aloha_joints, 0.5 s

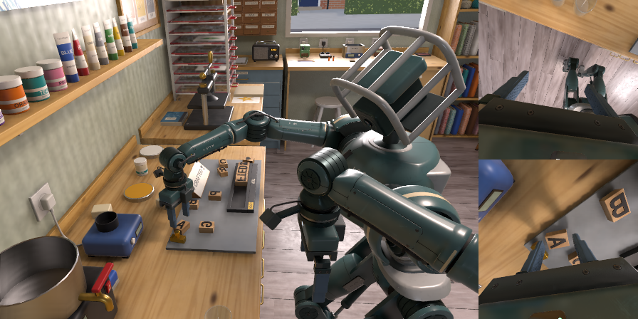R joints 99 9 -106 51 -75 84 -112, 601 -83 56, 1 0 -100, -47 -88 -1, 55. L joints 4 114 30 125 -50 101 -135, 276 312 242, 0 0 -100, 0 -100 0, 110. Torso joints 331. Base. Camera 398 768 721, 1 -88 -48, -100 0 -2
[0.069, 1.989, 0.524, 2.189, -0.877, 1.757, -2.356, 1.00, 1.721, 0.162, -1.844, 0.887, -1.302, 1.467, -1.956, 0.50, 0.331, 0.000, 0.000, 0.000]

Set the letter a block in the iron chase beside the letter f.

[0.069, 1.988, 0.523, 2.189, -0.877, 1.757, -2.356, 1.00, 1.689, 0.157, -1.851, 0.880, -1.316, 1.439, -1.958, 0.31, 0.331, 0.000, 0.000, 0.000]
